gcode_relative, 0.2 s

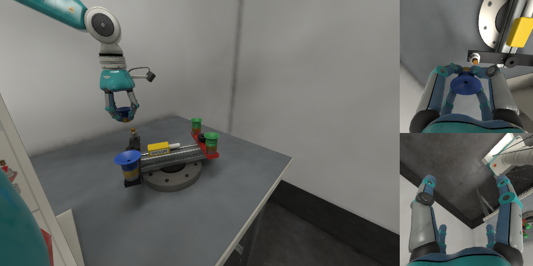R 492 -310 360, 0 0 -100, 0 100 0, 126, tips 0 -73 123, 72 0 123, 0 72 123, -72 0 123. L 309 499 150, 1 1 -100, 37 -93 -1, 22, tips 0 18 123, 18 0 123, 0 -18 123, -18 0 123. Base. Head 41 25. Camera 145 61 288, 68 60 -43, 66 -75 0

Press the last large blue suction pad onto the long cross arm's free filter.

T2 G91 G1 X-7.7 Y-11.9 Z-8.2 A0.0 B0.0 C0.0 S7.4
T2 M100 (thumb) 0.0 1.5 1.0
T2 M100 (index) 3.2 0.0 0.6
T2 M100 (middle) 1.0 -1.5 0.2
T2 M100 (ring) -2.2 0.0 0.2
